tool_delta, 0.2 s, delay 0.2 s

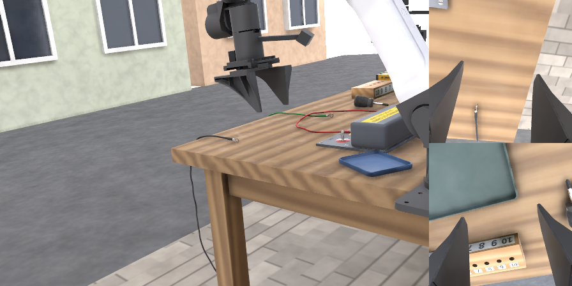R 547 132 1246, 2 100 -1, -77 1 -63, 75. L 99 147 860, 5 100 -6, -76 0 -64, 75. Camera 252, -3 24 97, 99 11 0

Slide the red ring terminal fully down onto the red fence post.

L501493501500500498464
